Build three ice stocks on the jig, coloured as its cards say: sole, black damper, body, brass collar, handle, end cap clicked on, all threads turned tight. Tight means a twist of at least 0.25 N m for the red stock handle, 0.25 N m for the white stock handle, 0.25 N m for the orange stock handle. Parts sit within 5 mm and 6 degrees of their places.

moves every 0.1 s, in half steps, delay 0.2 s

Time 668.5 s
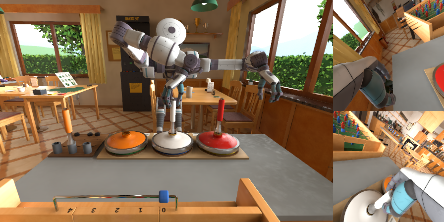C517 R508556469499600501422500437036t521530653i530586654m506587654e424459513 L649549484500600500466500594050t522477653i530407654m506407654e679503617

R495500503499380498500e374512549
R495500503501384497500t500501500i500499500m500498500
R497498502501394497500t500504500i500496500m500495500e391524548
R496498500500402496500i500492500e415518544
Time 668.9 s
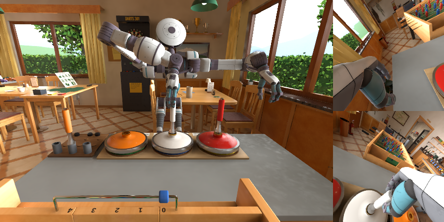C517 R507556470498600500494500400036t521530653i530586654m506586654e400461521 L649550484500600500466500594050t522477653i530407654m506407654e679503617

R497498499500426496500t500504500i500501500m500495500e448500534
R499500498500462496500t500503500m500495500
Rt500503500m500496500
R501498502t500503500
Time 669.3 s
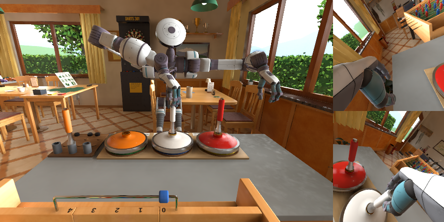C517 R506555470499600500551500414028t521535653i530585655m506580654e389462528 L649550484500600500466500594050t522477653i530407654m506407654e679503617

Rt500501500i500498500
Rt501504499i500496499m500498499
R501500502500506500500
R504500502500538500500t501506498i500496499e507534480
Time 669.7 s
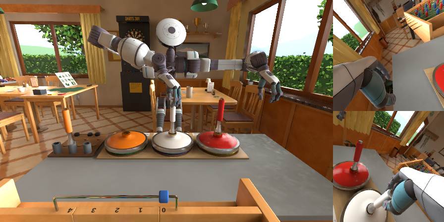C517 R506555470500600500553500415026t521536653i530585654m506578655e389462528 L649550484500600500466500594050t522477653i530407654m506407654e679503617

R504500502500572500500t501507498i499496499m500497499
R504502502500598500500t501508498i499495499
R507502501501612502500t501508498i499494499m501496498
R508502498499618503500t501510498i500493499
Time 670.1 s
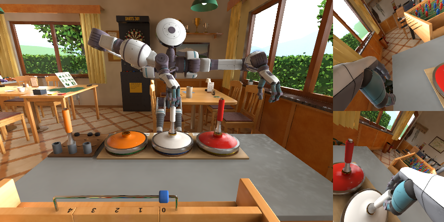C517 R506555470501600500522500403024t521538652i530584654m505578654e395466522 L649549484500600500466500594050t522477653i530407654m506407654e679503617

R506502499499618503500m500496498e627490449
R505500497499618503500
R505502497500618504500t504511497e623488465
R504502495500618504500t504512497i499492499m501494499e616488473
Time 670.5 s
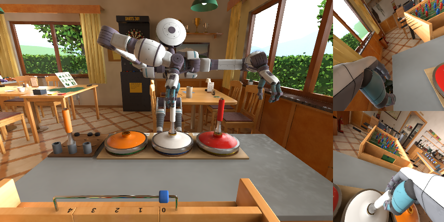C517 R507555470502600500445501417023t520538653i530583654m505578654e417465512 L649550484500600500466500594050t522477653i530407654m506407654e679503617

R504500495500616504500
R503502494501616502500
R502502492503616501500
R500502491503618501500
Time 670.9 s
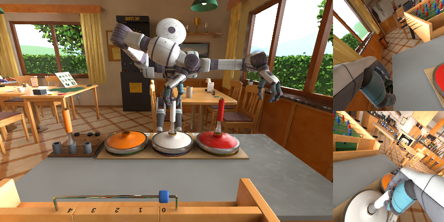C517 R508555470501600499401501484023t520538653i530583655m506578655e435467507 L649550484500600500466500594050t522477653i530407654m506407654e679503617

R500502491501618502500e515540487
R498502492500618500500e498528492
R496502493500618500500
R494502494502620499500
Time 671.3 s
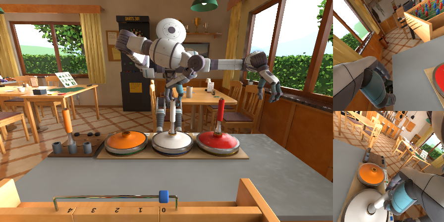C517 R508555469500600499421500561023t520538653i530583655m506578655e438474505 L649550484500600500466500594050t522477653i530407654m506407654e679503617

R494502494501620497500e435518507
R493502495501620497500e418510514
R493502495501620497500e404498525
R492502498501620497500
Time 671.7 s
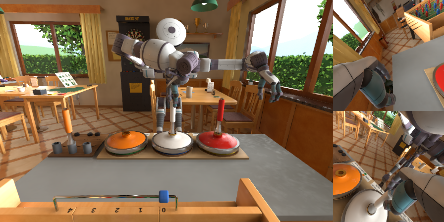C517 R507555468499600499491501600023t521538653i530584655m506578655e427477506 L649550484500600500466500594050t522477653i530407654m506407654e679503617

R492502498499618498500
R491502500499618498500
R492502502498620497500e397454561
R492502502498616497500t501506499i500496499m500497499e416432566
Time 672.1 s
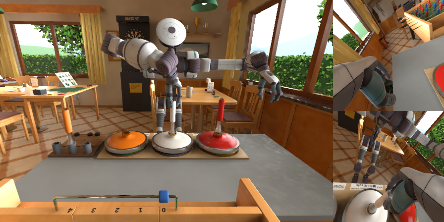C517 R507556468498600500568501574023t521538653i530584655m506578655e407474514 L649550484500600500466500594050t522477653i530407654m506407654e679503617

R493502504498610497500t499500500i500499500m500500501
R495502503498594497500t500499500i500501500m500501500
R497502502498556497500
Rt501499500m500500499
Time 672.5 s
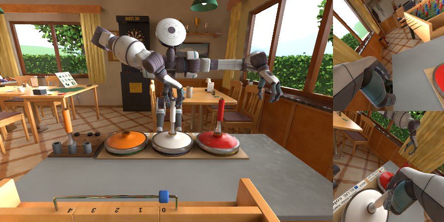C517 R506556469499600500600501504025t520537653i530585655m505579656e396457526 L649549484500600500466500594050t522477653i530407654m506407654e679503617

Rt501499500i500501500m500500499
Rt500495500i500505500m500504499
R497500499t500494500m501508499
Ri499502499m501506499
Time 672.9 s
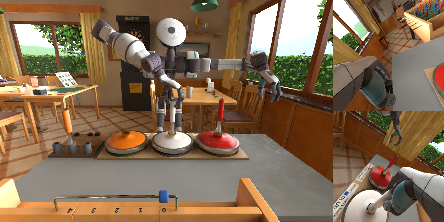C517 R506556469500600500599500488028t521536653i530587655m505581655e396454527 L649550483500600500466500594050t522477653i530407654m506407654e679503617

R501498502500490500500i500499499m500502500
R502500499500454500500i500497499
R502502495501420502500i500497500
R500504491501398502500
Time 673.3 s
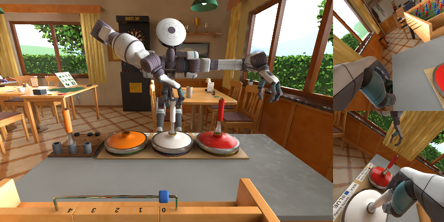C517 R506556469500600500600500493037t521530653i530589654m506587654e395459525 L649549484500600500466500594050t522477653i530407654m506407654e679503617

R503502494503388501500e568574438
R505502497503384501500i500498500
R508500498501382502500i500497500e607532446
R506500499501382502500i500497500e617516452
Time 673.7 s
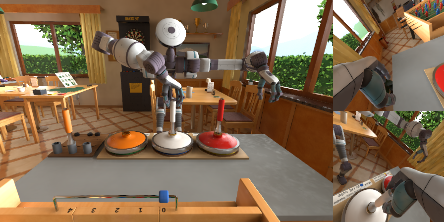C517 R506556468501600500579500561037t521530653i530588655m506587654e405476514 L649550483500600500466500594050t522477653i530407654m506407654e679503617

R506498499499382503500
R505500497500382504500
R506500499500380504500
R507500501500380504500e581484489
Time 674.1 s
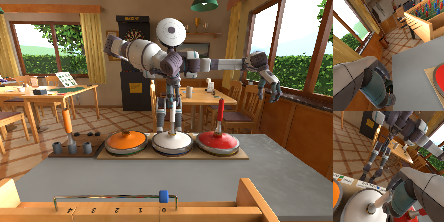C517 R507556468502600499509500600036t521530653i530586655m506587654e426479506 L649549484500600500466500594050t522477653i530407654m506407654e679503617

R506500503498382504500e564464498
R504498502498382504500e551442508
R502498503498382504500i500498499e528440514
R502496503497382502500
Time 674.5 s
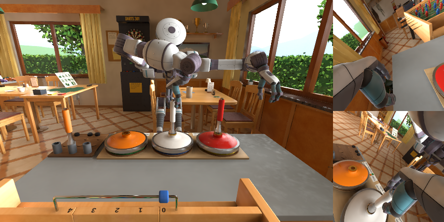C517 R508556468501600501433501574036t521530653i530586655m506587654e439473505 L649550484500600500466500594050t522477653i530407654m506407654e679503617

R501500506498382501500e484458516
R500498504498380501500i500499500
R499498503498380501500i500499500
R498498504497382499500e428466527
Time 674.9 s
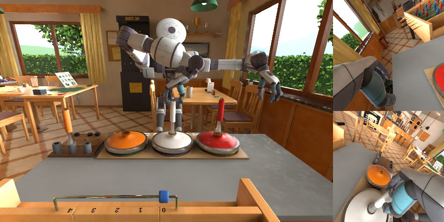C517 R508556469501600501400501500036t521530653i530586654m506587654e436464508 L649550484500600500466500594050t522477653i530407654m506407654e679503617

R496498505497382499500e406486528
R496498505497382499500i500501500
R495500503499382498500
R494498501499382498500e373512547
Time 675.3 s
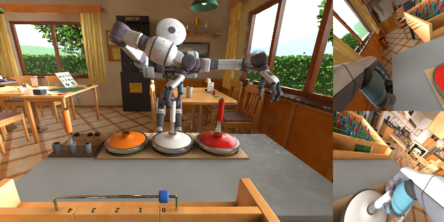C517 R508556470499600501433500426035t521530653i530585654m506587654e419461513 L649550484500600500466500594050t522477653i530407654m506407654e679503617

R494500501501382497500m500499500
R496498500500390496500t500503500i500496500m500496500e384524552
R496498500500402496500t500507500i500493500m500495500e411516546
R497498499498418497500t500504500i500501500m500495500e441500538
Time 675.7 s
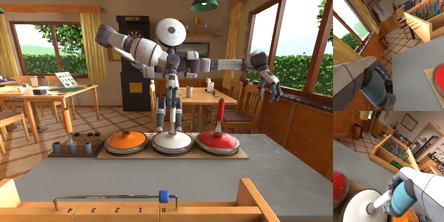C517 R507556470498600501508501400035t521530653i530586654m506586654e396465522 L649550484500600500466500594050t522477653i530407654m506407654e679503617

R499500498498450497500t500503500m500495500
R500500500501480497500t500503500m500495500
R500498500501496497500
Rt500499500m500499500
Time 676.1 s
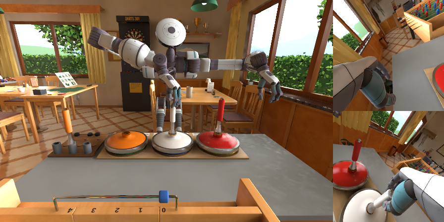C517 R506556470499600499553500415027t521535653i530586654m506579654e389465527 L649550484500600500466500594050t522477653i530407654m506407654e679503617

Rt501503499i500497500m500499499
R501500502500508500500t501507498i500495499m500498499
R501500502500542500500t501509498i500494499m500497499e512524481
R504500502502578499500
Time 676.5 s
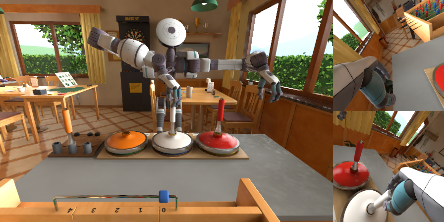C517 R506556470500600500553500415025t521536653i530585654m506579655e388465527 L649550484500600500466500594050t522477653i530407654m506407654e679503617

R505500502500602500500t501508498i499494498m501496498
R507500501499612503500t502510497i499493498m501495498e608474448
R508500498499616503500t502511497i499492498
R508500498499618503500t502512497i500493499e632474453
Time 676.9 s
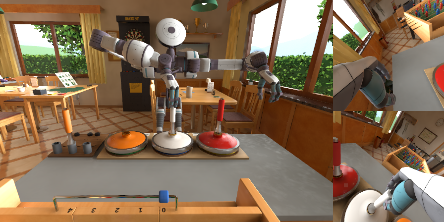C517 R506556470501600501501501400023t521538653i530584654m506578654e400466519 L649549484500600500466500594050t522477653i530407654m506407654e679503617

R507500496499618503500e631478460
R507500496500620504500t503512497e623492465
R506500494502620503500e614492474
R505500493502618503500e609478486
